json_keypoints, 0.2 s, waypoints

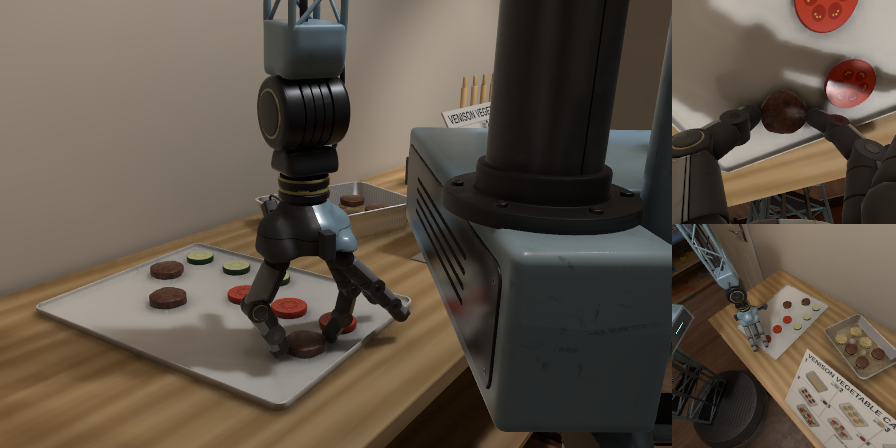R 365 325 28, 1 -1 -100, 48 -88 2, 49, tips 0 -38 176, 30 123 159, 0 35 178, -30 124 158. Camera -339 305 398, 95 -2 -31, -2 -100 2
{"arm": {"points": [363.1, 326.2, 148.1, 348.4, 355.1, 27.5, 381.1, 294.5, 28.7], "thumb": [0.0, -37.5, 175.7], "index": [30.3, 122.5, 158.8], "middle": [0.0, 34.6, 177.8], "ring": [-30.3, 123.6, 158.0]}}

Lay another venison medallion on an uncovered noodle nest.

{"arm": {"points": [363.1, 326.2, 148.0, 352.0, 348.4, 27.5, 377.6, 301.0, 28.5], "thumb": [0.0, -35.6, 175.7], "index": [30.3, 115.6, 164.2], "middle": [0.0, 29.9, 177.3], "ring": [-30.3, 117.6, 163.0]}}
